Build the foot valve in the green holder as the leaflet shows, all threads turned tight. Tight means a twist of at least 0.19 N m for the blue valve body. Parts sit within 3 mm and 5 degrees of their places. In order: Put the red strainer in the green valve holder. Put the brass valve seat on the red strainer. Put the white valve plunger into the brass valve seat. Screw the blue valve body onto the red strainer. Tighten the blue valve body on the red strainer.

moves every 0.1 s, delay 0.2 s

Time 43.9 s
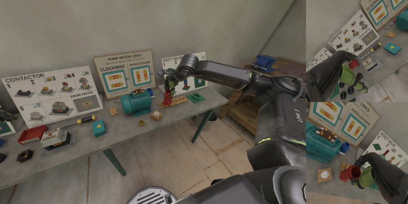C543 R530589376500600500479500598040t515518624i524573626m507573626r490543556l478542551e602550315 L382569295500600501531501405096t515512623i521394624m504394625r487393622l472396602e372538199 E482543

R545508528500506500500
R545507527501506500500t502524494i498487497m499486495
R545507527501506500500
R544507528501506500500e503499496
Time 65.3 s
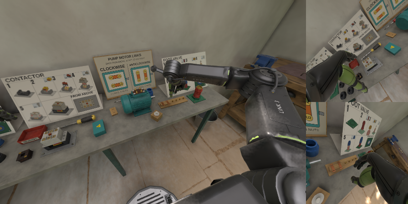C543 R526596374500600501553499585030t514524625i524569625m506569626r490540566l478539560e584546326 L382569295500600501531501405096t515512623i521394624m504394625r487393622l472396602e372538199 E482543

R466521477499498501500
R474523482499498500500
R483524488500498500500
R492520494
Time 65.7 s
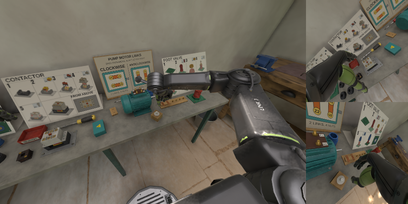C543 R511603364500600500550500586030t514524625i524569625m506569626r490540566l478539560e574549330 L382569295500600501531501405096t515512623i521394624m504394625r487393622l472396602e372538199 E482543

R498513497
R501506499
R501503499
hold
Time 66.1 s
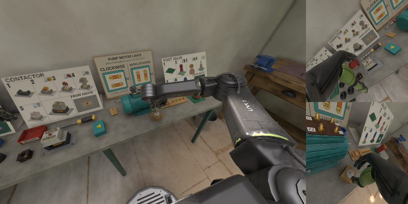C543 R506612361500600500549500587030t514524625i524569625m506569626r490540566l478539560e569554331 L382569295500600501531501405096t515512623i521394624m504394625r487393622l472396602e372538199 E482543

R501500500
hold
hold
R502499499
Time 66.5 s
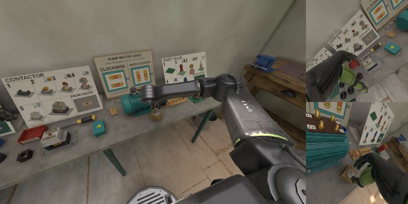C543 R506613361500600500549500587030t514524625i524569625m506569626r490540566l478539560e569554331 L382569295500600501531501405096t515512623i521394624m504394625r487393622l472396602e372538199 E482543

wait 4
R502500500
hold
hold
hold
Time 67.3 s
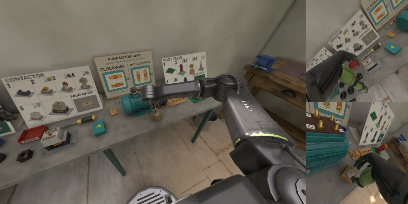C543 R506613361500600500549500587030t514524625i524569625m506569626r490540566l478539560e569554331 L382569295500600501531501405096t515512623i521394624m504394625r487393622l472396602e372538199 E482543

R503504501
R504509502499500500500
R504511501
R502510500
R501507500
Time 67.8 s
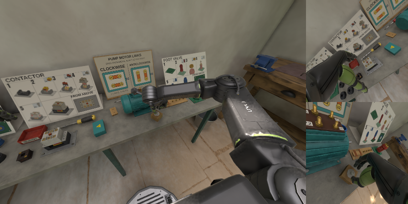C542 R507616362500600499549501587030t514524625i524569625m506569626r490540566l478539560e570556331 L382569295500600501531501405096t515512623i521394624m504394625r487393622l472396602e372538199 E482543

R501503500
R501501500
hold
R501499499
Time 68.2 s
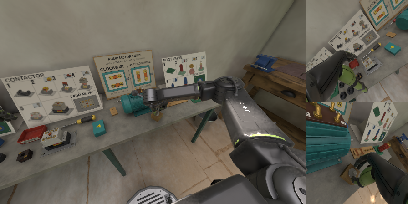C543 R507619362500600499549501587030t514524625i524569625m506569626r490540566l478539560e570557331 L382569295500600501531501405096t515512623i521394624m504394625r487393622l472396602e372538199 E482543

hold
Rt501506500i500495500m500494500
hold
Rt500506500i500495500m500494500
Rt500505500i500495500m500494500
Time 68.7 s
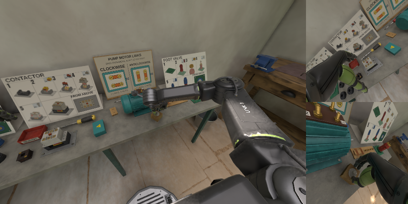C543 R507619362500600499549501587025t515527625i524567625m506566626r490540566l478539560e570557331 L382569295500600501531501405096t515512623i521394624m504394625r487393622l472396602e372538199 E482543

Rt500504500i500495500m500494500
Rt500505500i500494500m500494500
Rt500505500i500494500m500494500
Rt500501500i500494500m500494500
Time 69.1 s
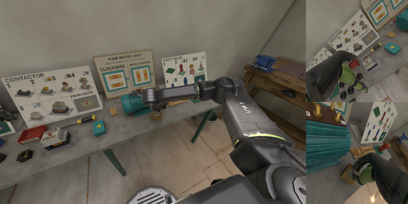C543 R507619362500600499549501587012t515533625i524561626m506558626r490540566l478539560e570557331 L382569295500600501531501405096t515512623i521394624m504394625r487393622l472396602e372538199 E482543

Rt500503499i500498499m500498499
Rt501509497i499497498m499497497r500500499l501500499
Rt501516495i499496498m499496497r500500497l501500497
Rt501517495i498494498m499493497
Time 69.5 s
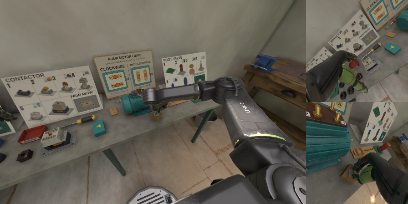C542 R507619362500600499549501587008t515533625i524556626m507554626r490540566l478539560e570557331 L382569295500600501531501405096t515512623i521394624m504394625r487393622l472396602e372538199 E482543

R501498499t501515495i498493497r500500497l501500497
R501491500i498491497r500500497l501500498
R501482500t501513495m500494497l500500498
R502472499r500500497l500500498
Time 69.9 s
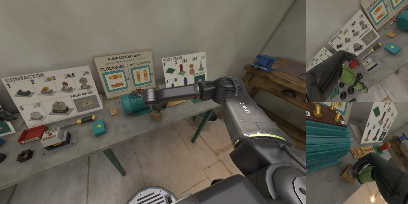C543 R507618362500600499549501587004t515537624i524558625m506554625r490540563l479539556e570556331 L382569295500600501531501405096t515512623i521394624m504394625r487393622l472396602e372538199 E482543

R502466499
R501468499r500501497l500501498
R501473500
R501481500
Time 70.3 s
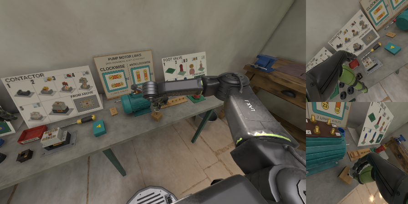C543 R507606362500600499549501587004t515536624i524557626m506554625r490540559l479539554e571550331 L382569295500600501531501405096t515512623i521394624m504394625r487393622l472396602e372538199 E482543

R501489500r500501498l500501498
R501495500
R501497499
R501498499r500502499
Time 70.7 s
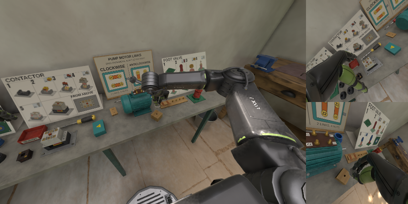C542 R507600362500600499549501587004t515536624i524557626m506554625r490541557l478541552e571548331 L382569295500600501531501405096t515512623i521394624m504394625r487393622l472396602e372538199 E482543

hold
hold
B501498500
B503490500
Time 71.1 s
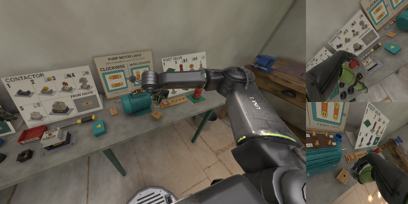C543 R507599362500600499549501587004t515536624i524557626m506554625r490543556l478541551e571547330 L382569295500600501531501405096t515512623i521394624m504394625r487393622l472396602e372538199 E482543

B507479500
B511469501
B514460501
B516451501
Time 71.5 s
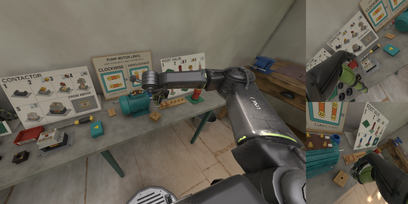C542 R508599363500600500549500587004t515536624i524557626m506554625r490543556l478541551e572548331 L383569295500600501531501405096t515512623i521394624m504394625r487393622l472396602e373537199 E482543

B518445501
B520442501
B521440501
B521439501
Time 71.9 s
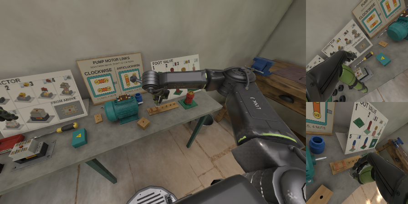C542 R508599362500600499549501587004t515536624i524557626m506554625r490543556l478541551e571548331 L383569295500600501531501405096t515512623i521394624m504394625r487393622l472396602e372537199 E482543

B521439501
B519444501
B517448500
B515455500
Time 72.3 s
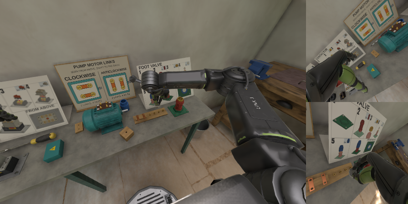C543 R507599362500600499549501587004t515536624i524557626m506554625r490543556l478541551e568547328 L382569295500600501531501405096t515512623i521394624m504394625r487393622l472396602e369538196 E482543

B512465501
B509475501
B505485500
hold
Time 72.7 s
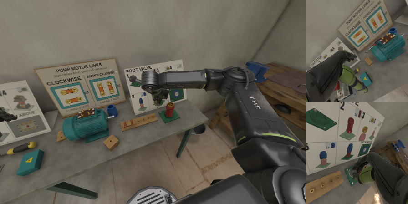C543 R507599361499600499549501587004t515536624i524557626m506554625r490543556l478541551e570547330 L382568294499600501531501405096t515512623i521394624m504394625r487393622l472396602e371538198 E482543

Rt501513496i498490497m500495498l500501500
hold
hold
hold
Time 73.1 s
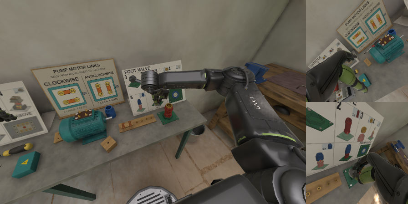C542 R507599362500600499549501587004t515536624i524557626m506554625r490543556l478542551e571547331 L382569295500600501531501405096t515512623i521394624m504394625r487393622l472396602e373538199 E482543

hold
hold
hold
hold
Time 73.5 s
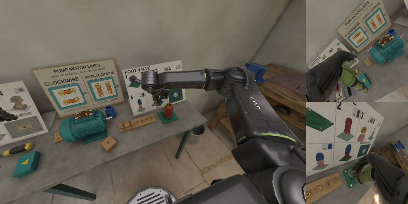C543 R507599362500600499549501587004t515536624i524556626m506554625r490543556l478542551e571547330 L382569295500600501531501405096t515512623i521394624m504394625r487393622l472396602e372538199 E482543

R506491500500497500500
R512482501500493500500
R517475502500488500500
R522472502500484500500
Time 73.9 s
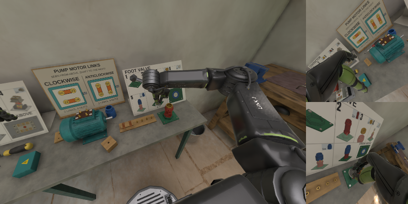C543 R510595362500600499545501590004t515536624i524556626m506554625r490543556l478542551e575546329 L382569295500600501531501405096t515512623i521394624m504394625r487393622l472396602e372538199 E482543

R528475502500483500500
R531484502500483501500
R528498502500485501500
R521509502501489500500
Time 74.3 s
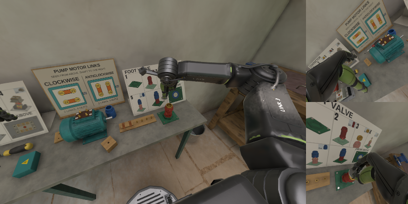C542 R519586363500600499524500597004t515536624i524556626m506554625r490543556l478542551e586543325 L382569295500600501531501405096t515512623i521394624m504394625r487393622l472396602e372538199 E482543

R512512501
R504509500500498500500
R501505499
R500502499i497490496m500496498
